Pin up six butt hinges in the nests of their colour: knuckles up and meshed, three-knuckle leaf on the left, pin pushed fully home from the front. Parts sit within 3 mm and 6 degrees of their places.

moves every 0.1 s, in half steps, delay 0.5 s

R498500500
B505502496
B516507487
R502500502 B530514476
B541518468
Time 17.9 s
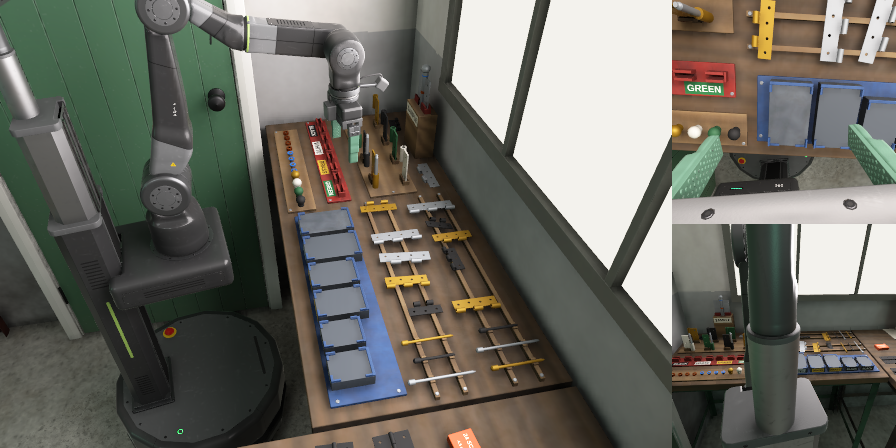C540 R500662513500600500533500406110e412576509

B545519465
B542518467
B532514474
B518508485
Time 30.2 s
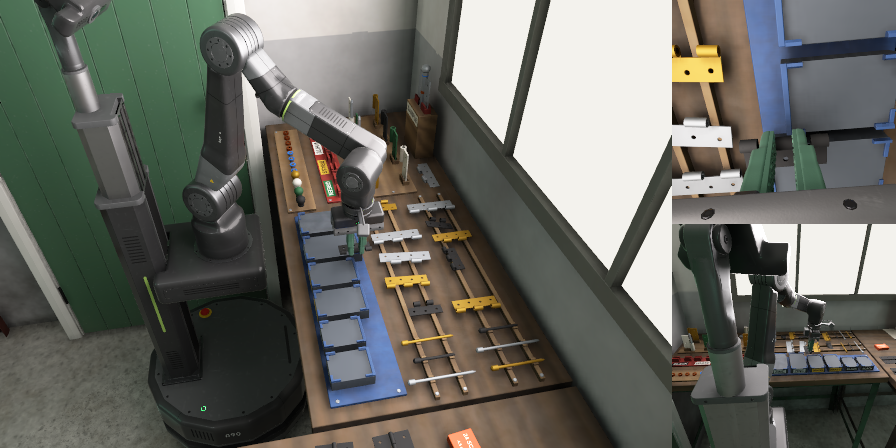C540 R507705468498600507402500480014e443597508

R498500504
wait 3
B499497500
B495488500
B491474500
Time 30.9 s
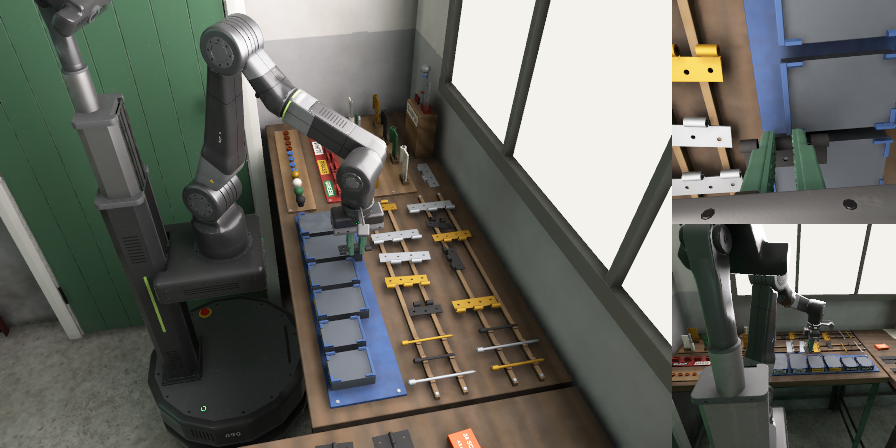C540 R507705468499600507402500480014e443597508

B487462500
B483453500
B481447500
B480444500
B481445500
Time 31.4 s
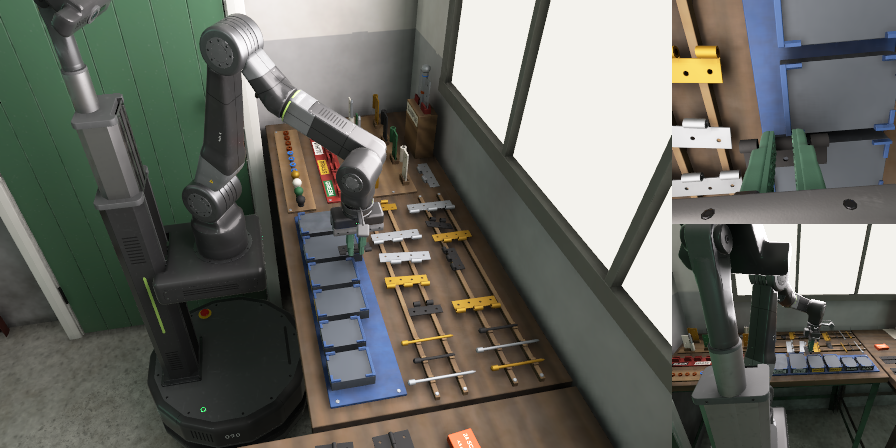C540 R506705467498600507402500480014e442597506

B482450500
B485457500
B489467500
B493479500
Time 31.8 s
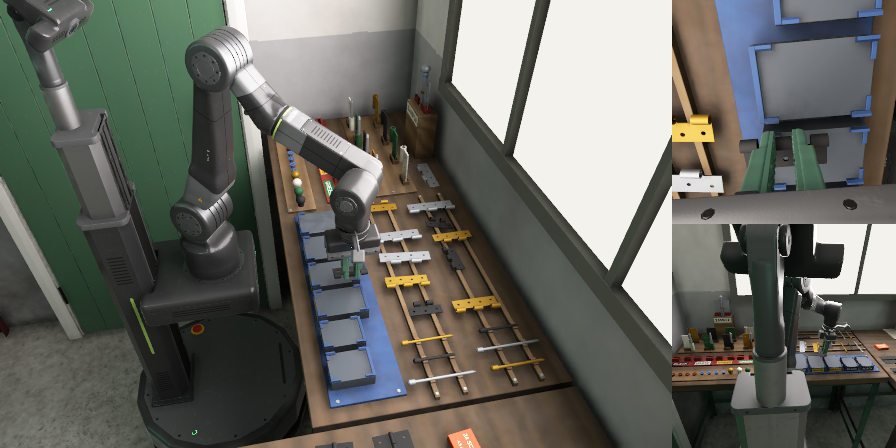C540 R504705449498600507402500480014e439597485

B497492500
hold
hold
hold
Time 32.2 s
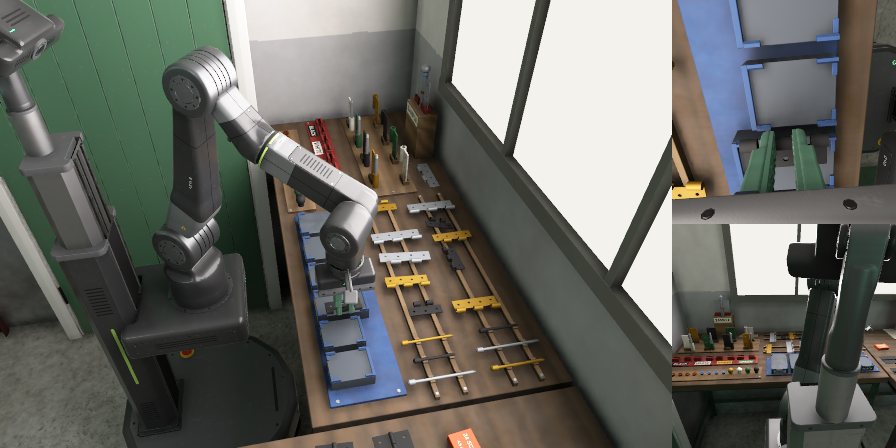C540 R500705422499600507402500480014e436597462

hold
hold
hold
R498508500
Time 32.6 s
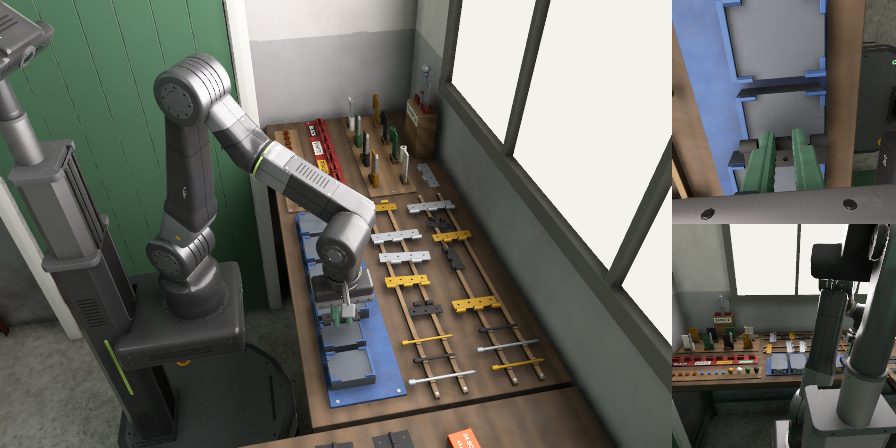C540 R499705417499600507402500480014e435597456

R498516500
R498518500
R498516500
R498508500
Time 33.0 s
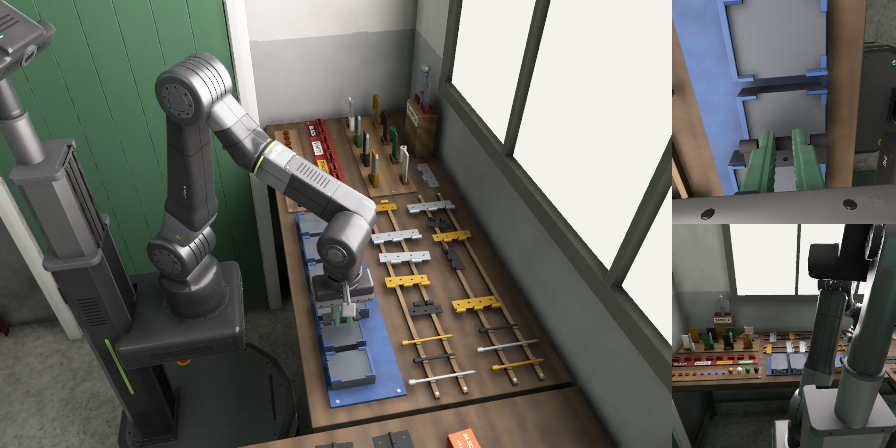C540 R499705416499600507402500480014e435597456

R498502500
hold
R498498500498500500500
hold
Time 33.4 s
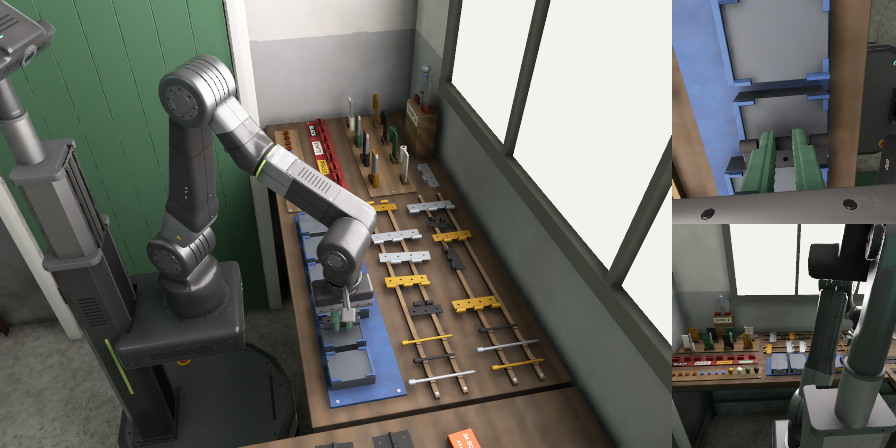C540 R499709416498600507402500480014e437597455

R498498502
hold
hold
R498502502
R498506502498500504500
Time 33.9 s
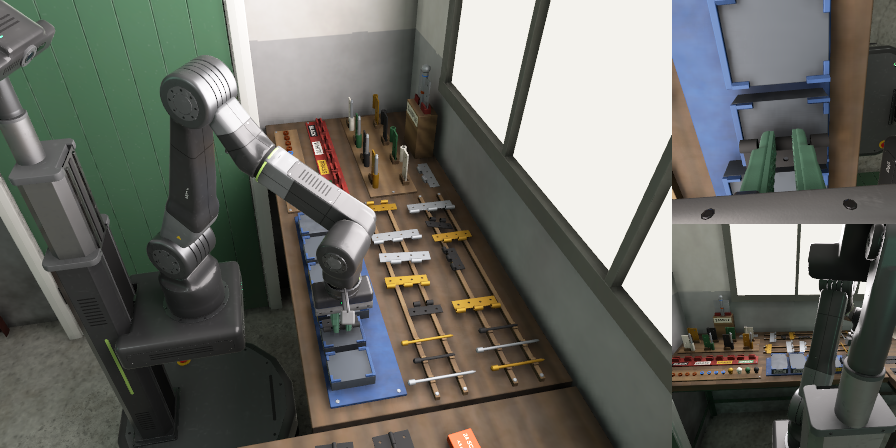C540 R499710416498600507402500480014e437598455

R496508502497500508500
R498508502499500506500
R500506502500500504500
R502504502
R504502504
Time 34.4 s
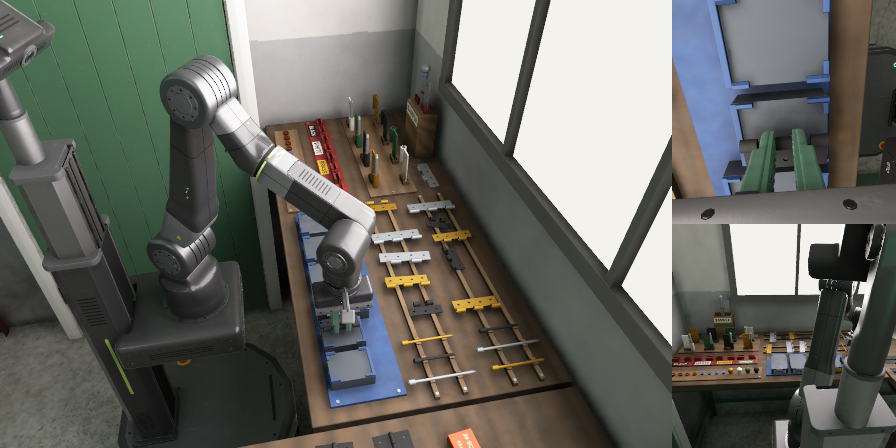C540 R499710416498600506402500480014e437598455

R502500504500500496500
R500502502501500492500
R500502502501500492500
R500502502501500494500
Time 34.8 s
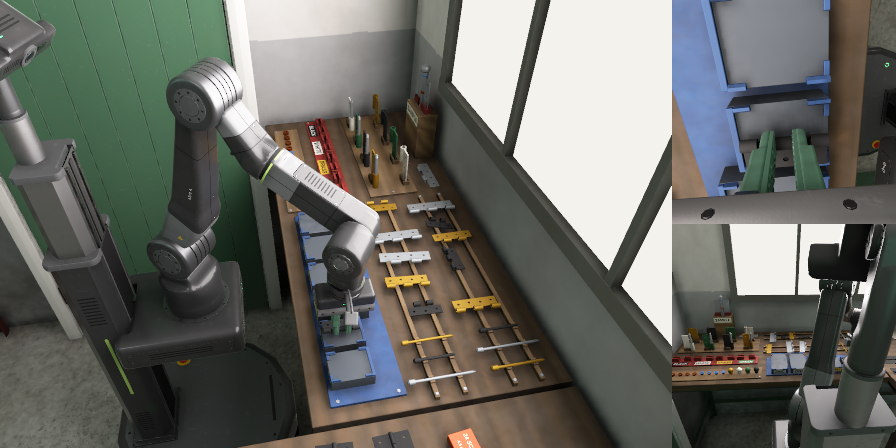C540 R499712416494600505402495480014e440599455

R500502502
hold
hold
hold
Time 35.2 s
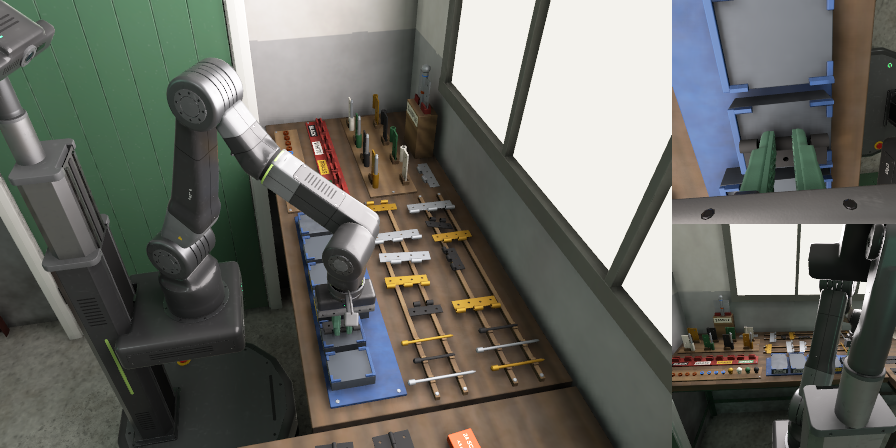C540 R499713416496600506402497481014e440599455

hold
R500498502
hold
R500500502500500500510
R500500502500500500506
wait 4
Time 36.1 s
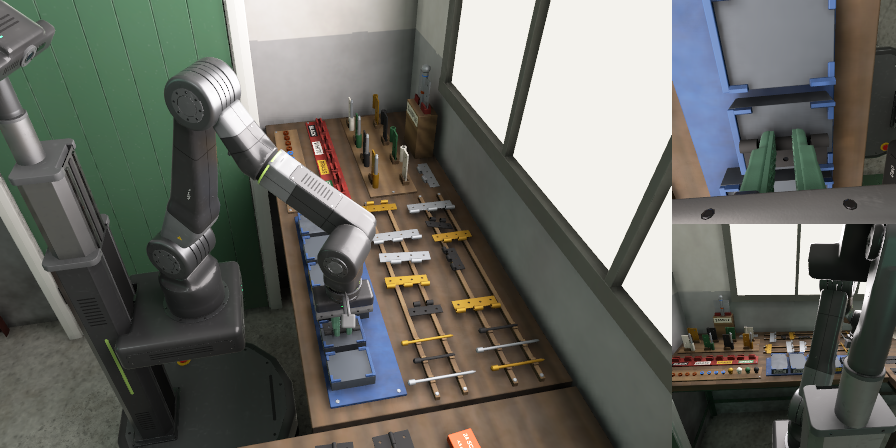C540 R499713416498600506402500481014e439598455

R498494502
R500482504500500498500
R503470514500496498500
R516470541498488498500
R529476569494478499500
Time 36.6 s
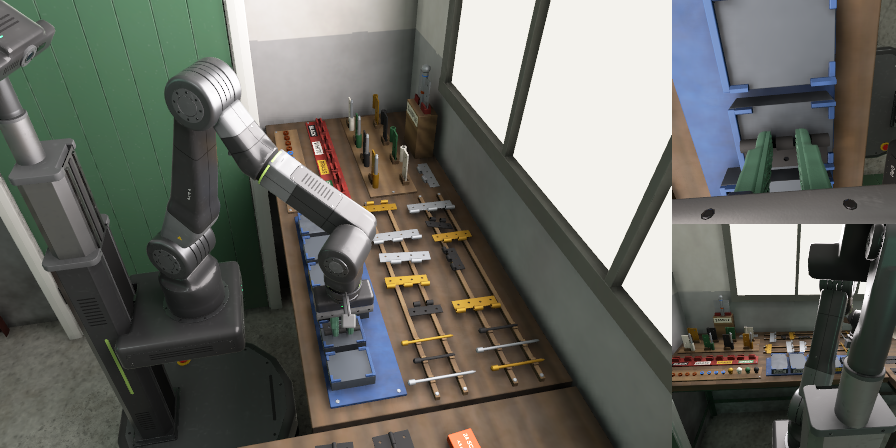C540 R499713416498600506402500481020e440598455

R537488589494470499500
R540496596494468499500
R542500598494468497500
R542500598496468496500
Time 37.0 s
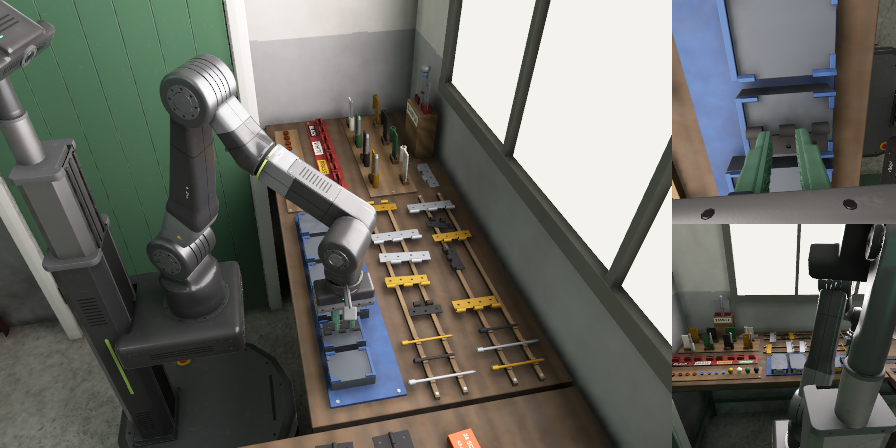C540 R500709419499600506402500478020e437597456

R542498598496468496500
R542498598495466494500
R542500600495466494500
R542500600495468494500
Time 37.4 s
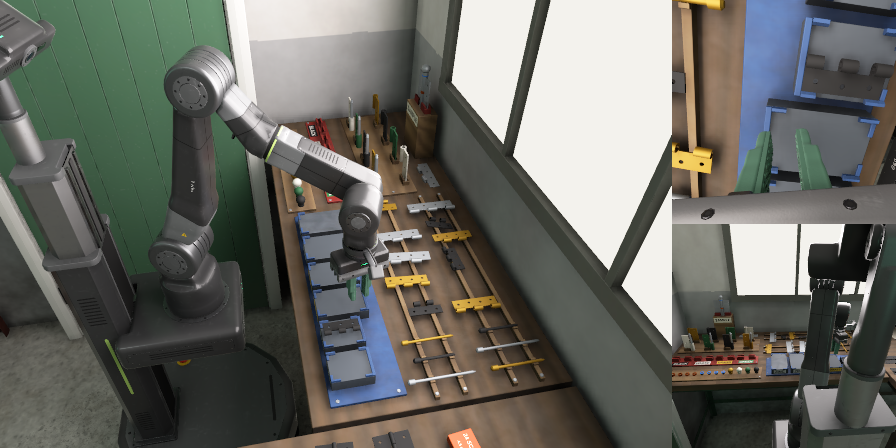C540 R509706438499600500410500457020e436597463

R544498598495468494500
R544498598497468494500
R542500598497468494500
R542500598497466494500
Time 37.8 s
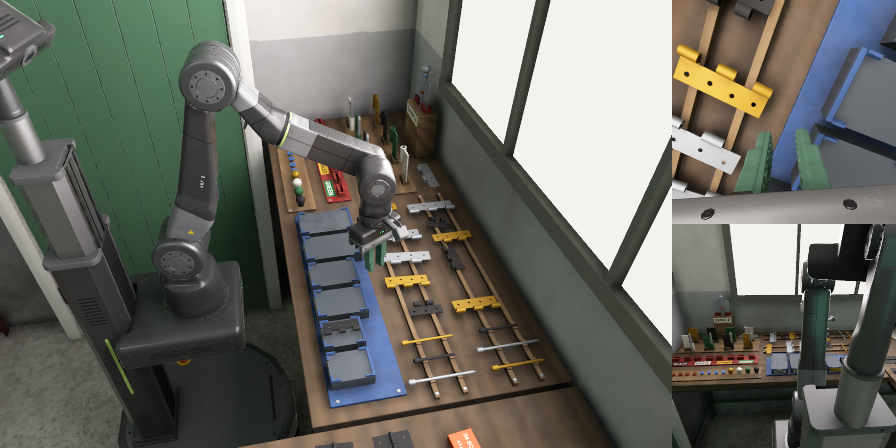C540 R519706460503600496424500436020e439597471

R544498600497466492500
R544498600499468492500
R542498598499468492500
R542498598499468492500
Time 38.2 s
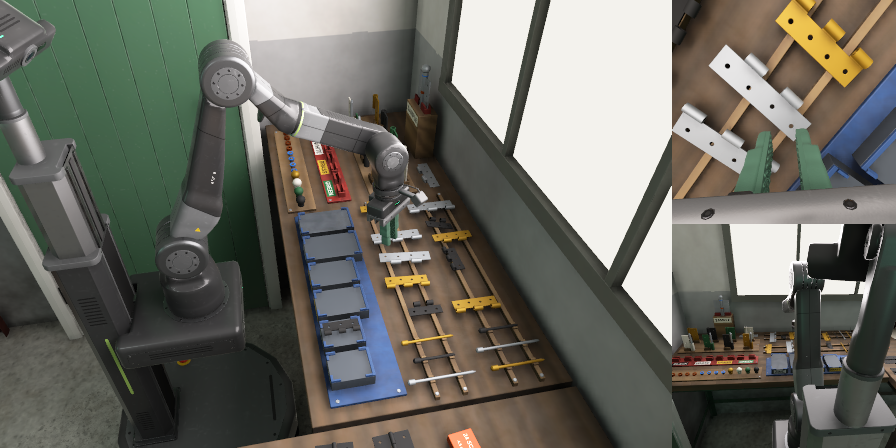C540 R527706479507600494439500421020e444600479

R542498600499468494500
R544498600499468494500
R544498598499468492500
R542496598501466492500
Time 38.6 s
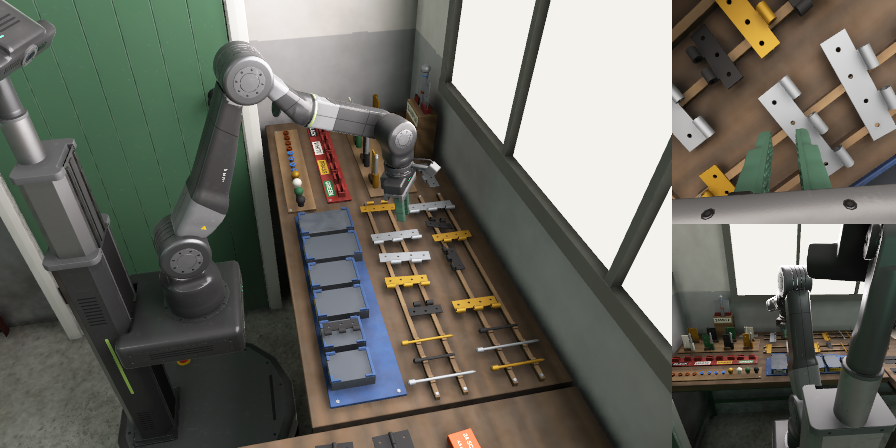C540 R539707505514599494464500407020e450604488

R542498600501466492500
R538500599501470492500
R530502593501476494500
R519504587502482496500
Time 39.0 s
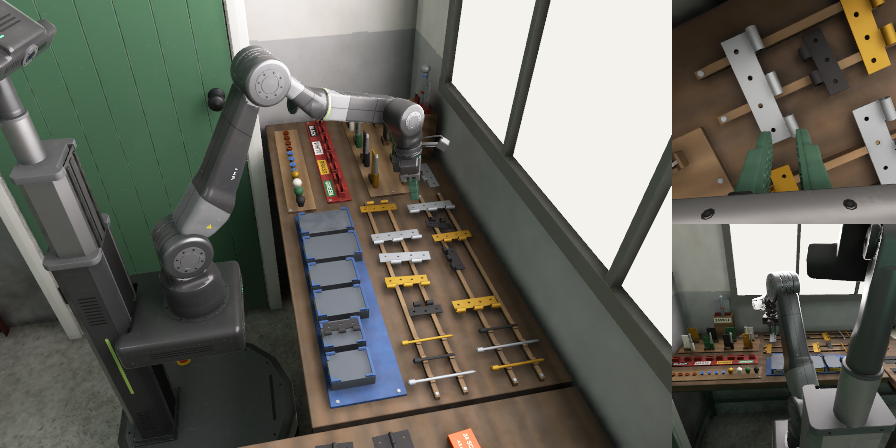C540 R547706524519598497485500401020e457610499

R508508580502490498500
R499510572502496498500
R495510569
R494510561
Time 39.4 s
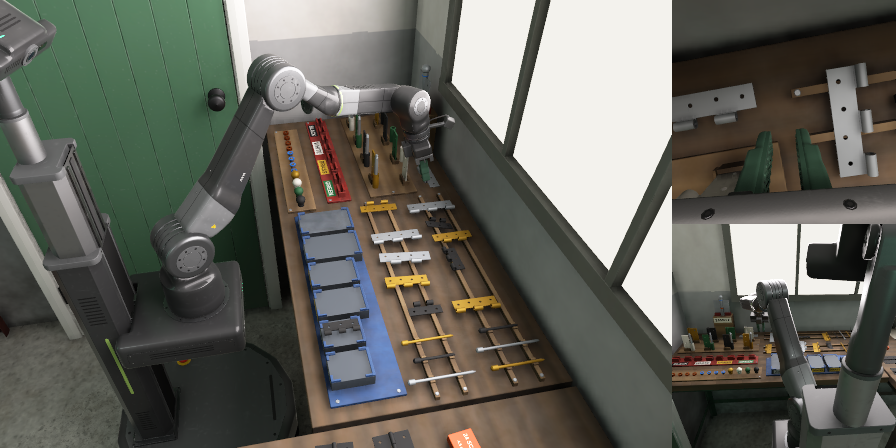C540 R558707550525597503512499401020e463618509

R495508547
R495504531
R497500514
hold
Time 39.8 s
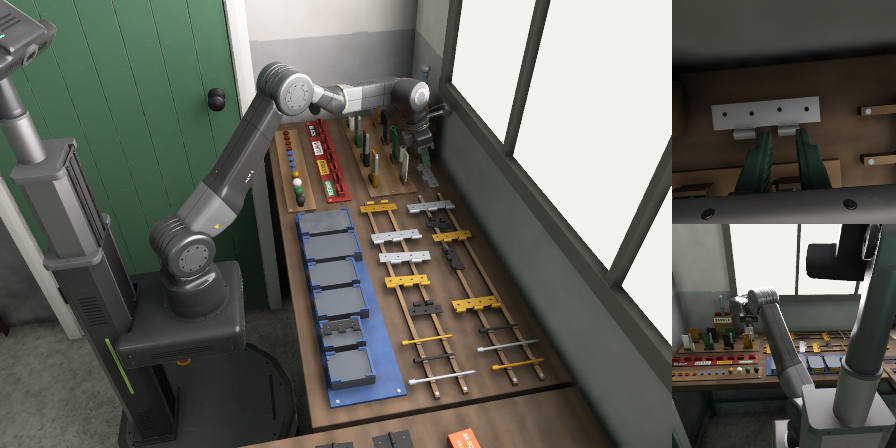C540 R559709565526596505519500402020e466627519

hold
hold
hold
R500498496
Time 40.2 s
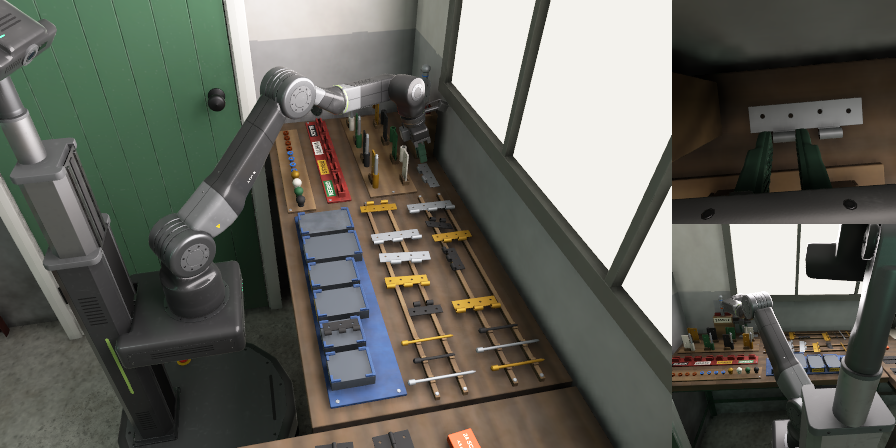C540 R558711577526596505519500402020e467632525

R499498494
hold
hold
R498498498500500500514
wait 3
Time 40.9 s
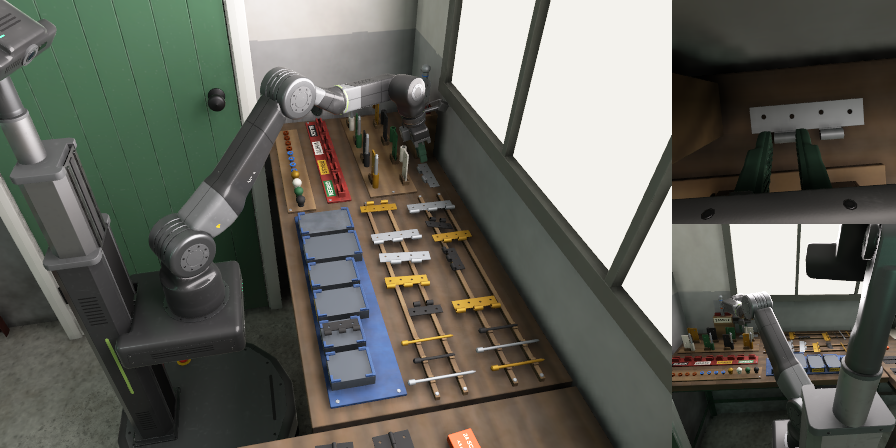C540 R559711577526596505519500402020e467632526

hold
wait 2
R496508496
R491522495
R494532497
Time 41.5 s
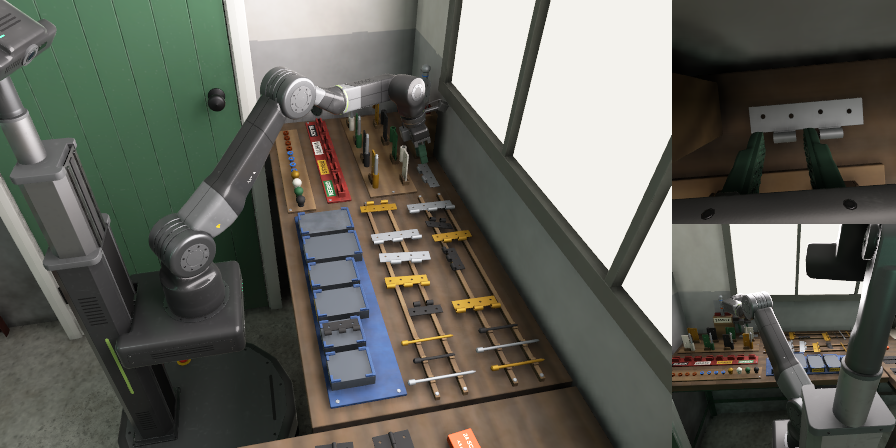C540 R559711577526596505519500402034e467632526

R498536498
R502534498
R504524500
R502512498
hold
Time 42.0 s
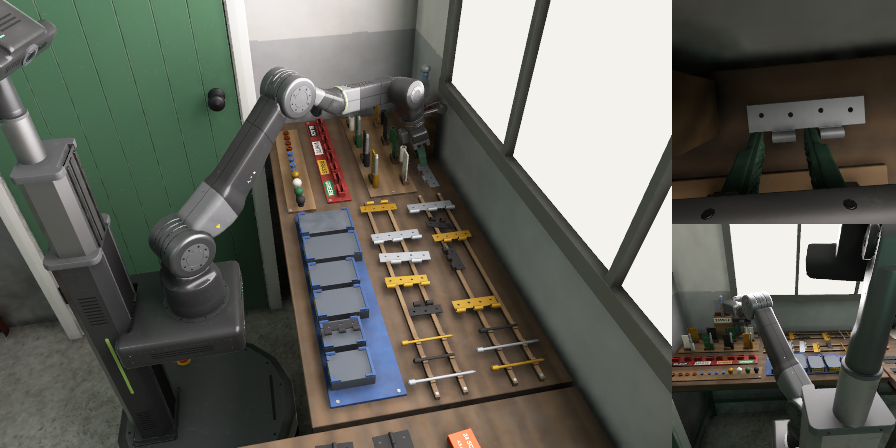C540 R558713576526596505519500402034e467632526

hold
hold
R498498498500500500466
hold
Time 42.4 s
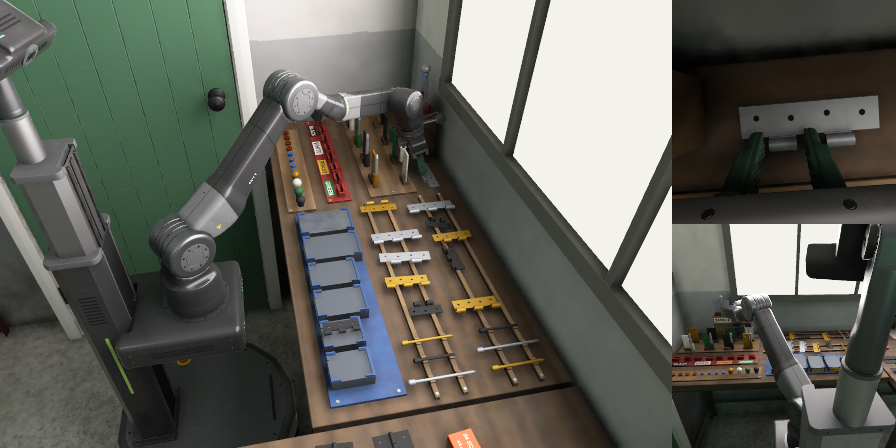C540 R558720576526596505519500402034e468635527

hold
hold
hold
hold
hold
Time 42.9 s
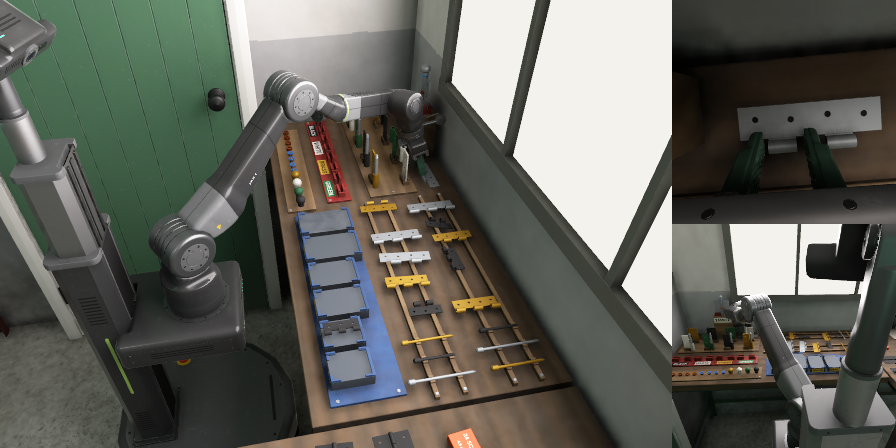C540 R558721576526596505519500402034e469635527

R500486498
R500468498
R500442498
R498420498
R498410498
R498408498
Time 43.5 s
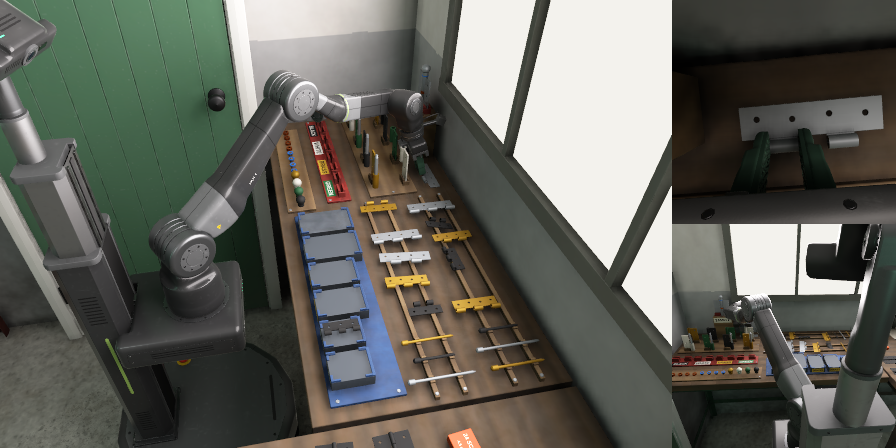C540 R558721576526596505519500402024e469635527

R487410489500508500500
R470412479500520500500
R439434458500542500500
R405470435500564500500
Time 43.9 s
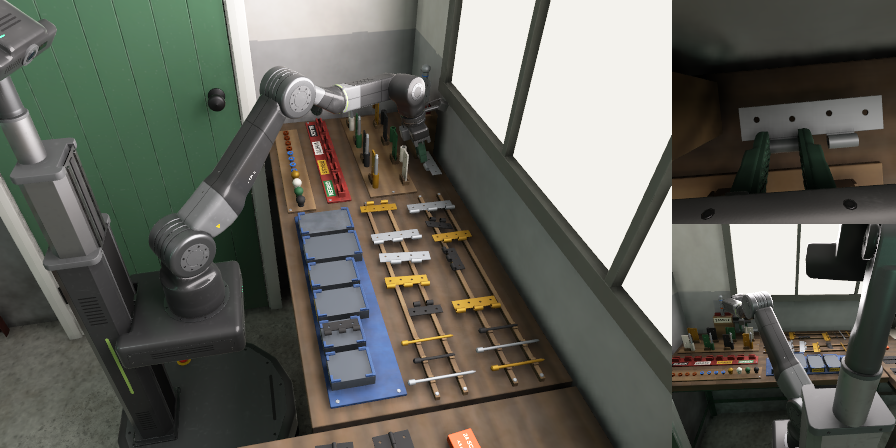C540 R558708576526596505519500402024e467632525

R385492421500574500500
R383498417500578500500
R381500418498580502500
R379500420498580502500
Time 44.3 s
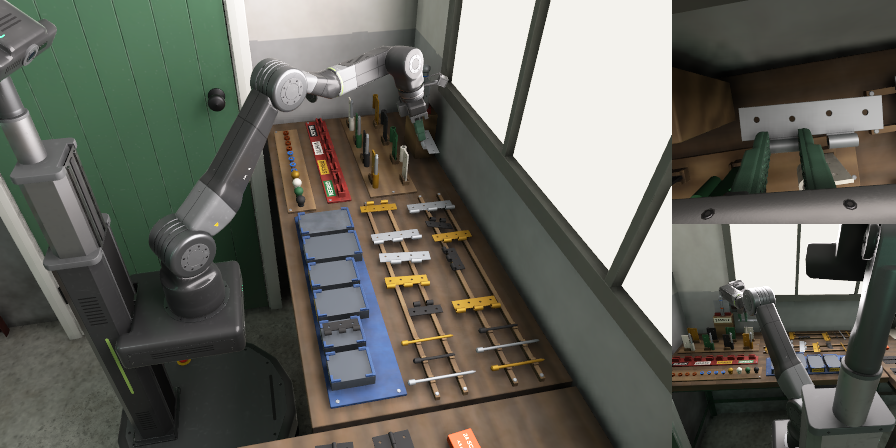C540 R554689573527596502508500400024e462626522

R379498420498580500500
R379498420500580500500
R388506427500574502500
R401518436500564502500
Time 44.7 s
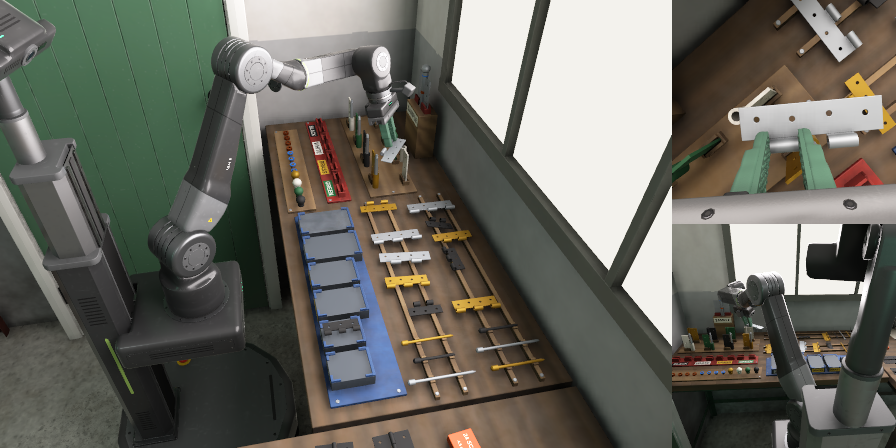C540 R529687557524596488453501412024e446609511

R431532457500544502500
R468544479500522502500
R491550495
R498548498
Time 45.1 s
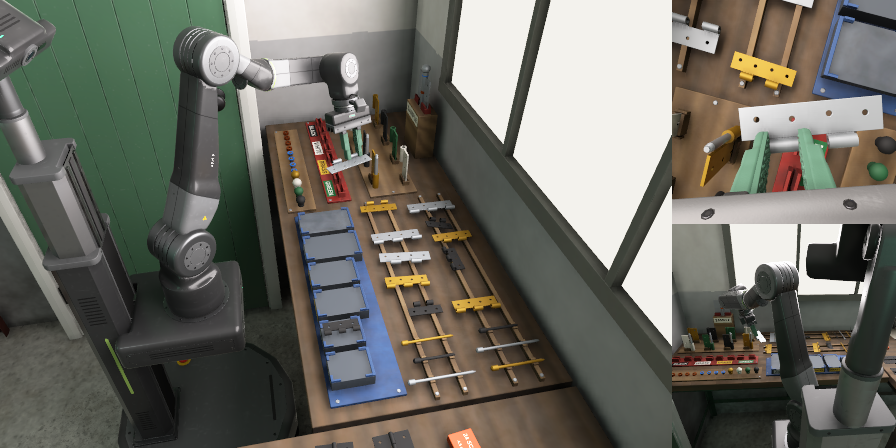C540 R503687540513596477411501454024e431600499

R498540498500500500500
R500534498
R500522500
hold
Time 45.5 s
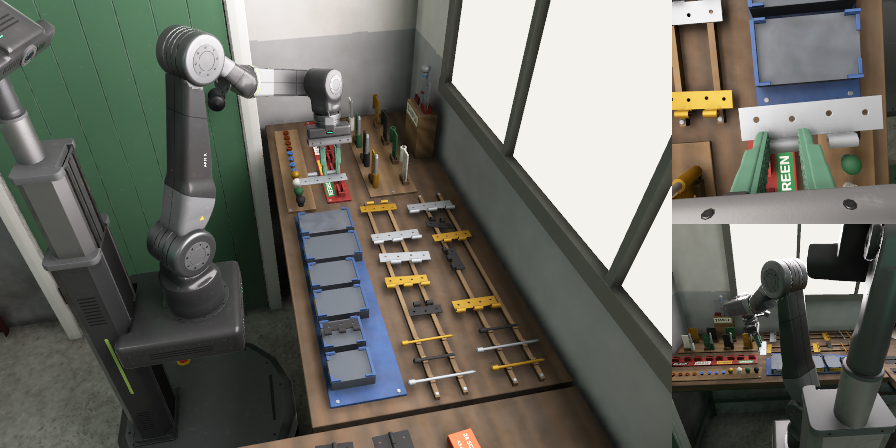C540 R491695532505596474402500481024e425597493

hold
hold
B499494500
B498480500
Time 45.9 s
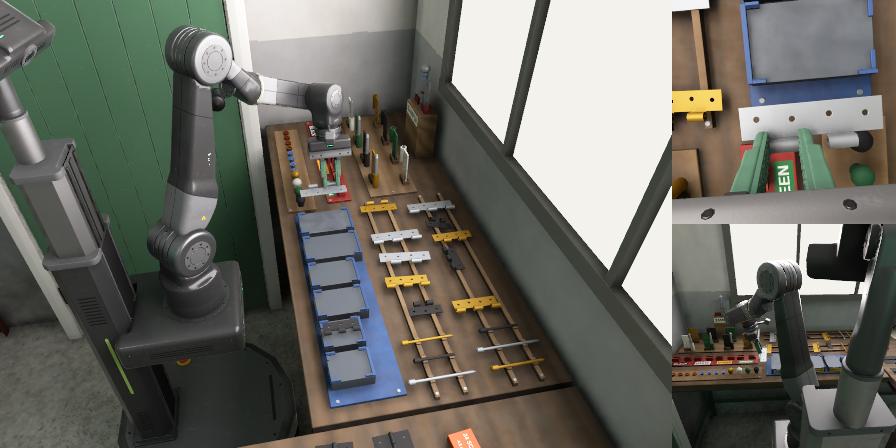C540 R491704532505596474402500481024e428598497

B497465500
B496455500
B496453499
B496460499
B498475500
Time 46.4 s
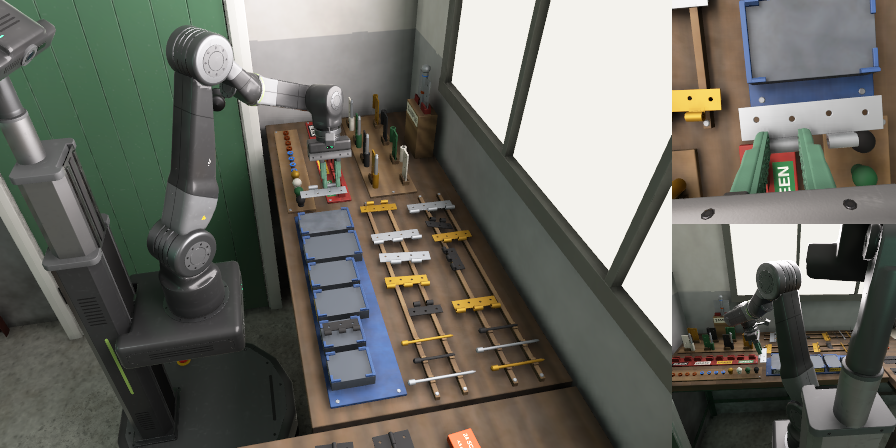C540 R491704532505596474402500481024e428598497

hold
hold
hold
hold
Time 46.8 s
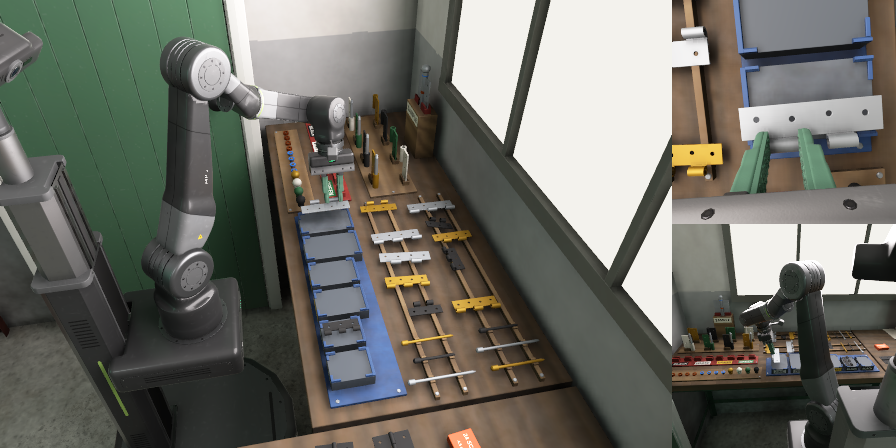C540 R493704513505597474402500481024e430598479

hold
hold
hold
R500508498
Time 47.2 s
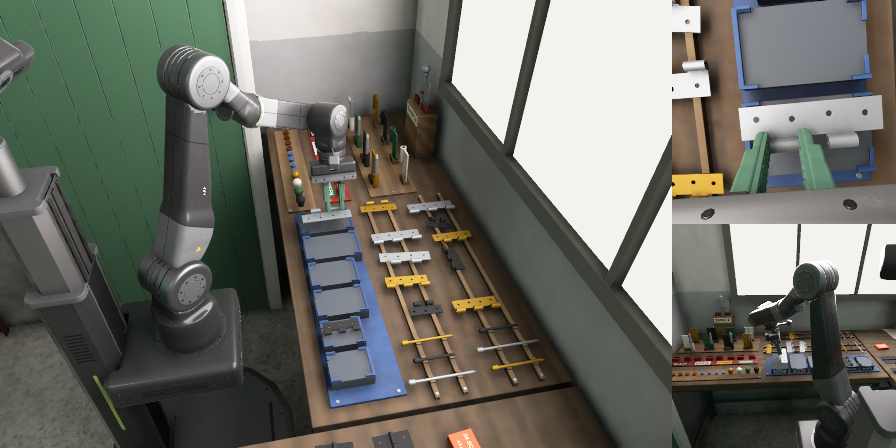C540 R494704507505596474402500481024e431598472

R498518496
R498522496
R500520498
R500512498
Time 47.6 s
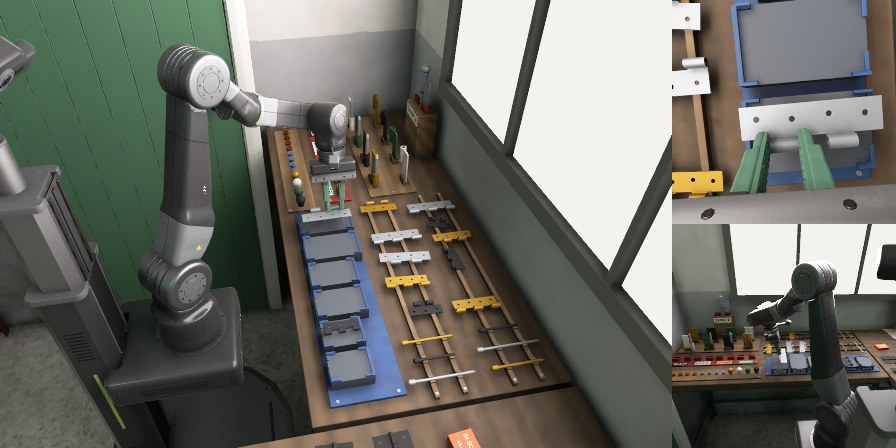C540 R494704507505596474402500481024e431598473

hold
hold
hold
hold
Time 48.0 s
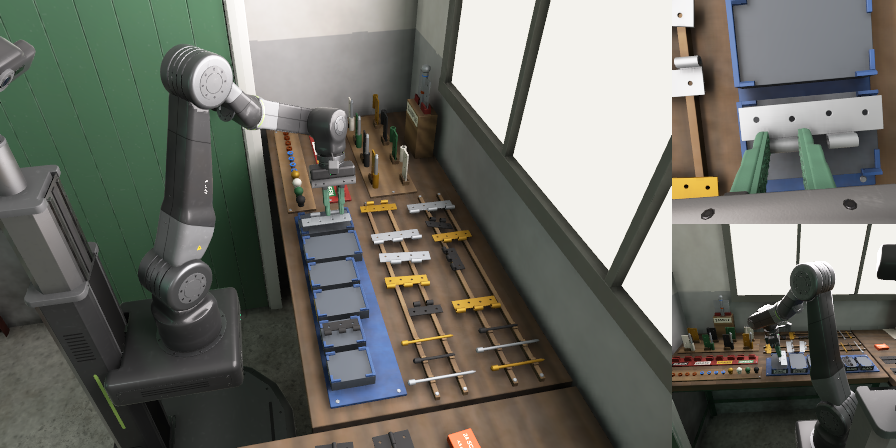C540 R494708507505596474402500481024e432599474

hold
R500498500
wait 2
R498500498
hold
R498500498498500500500
R498504498498500502500
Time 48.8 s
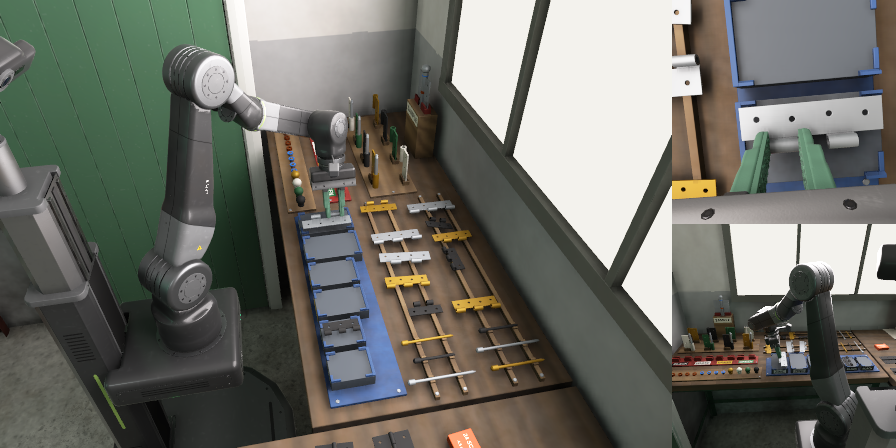C540 R494709507505596474402500481024e433599475

R496508498498500504500
R498510498498500504500
R498508498
R500504498500500502500
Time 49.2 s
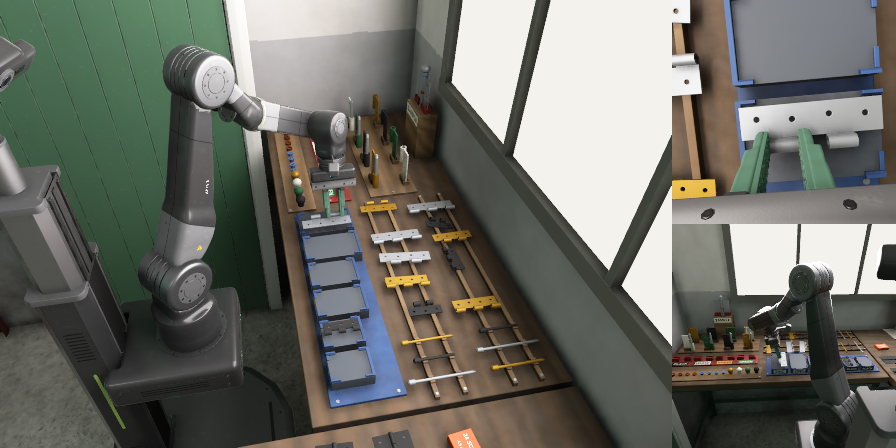C540 R494710507505596474402500481024e433599475

R504502500
R506502499
R502500500502500496500
R502502498501500494500
